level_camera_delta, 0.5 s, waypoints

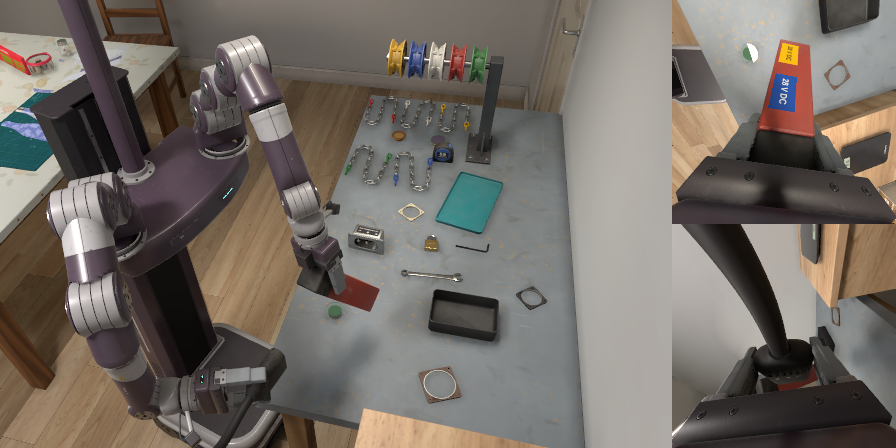R -183 973 559, 99 0 10, 0 100 1, 69. L -56 912 772, 17 98 -7, 76 -18 -63, 63. Base. Camera 1204, -3 69 72, 100 4 0

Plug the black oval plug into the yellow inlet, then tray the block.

R499499500499500500490 L466495503488429511490 B500500500
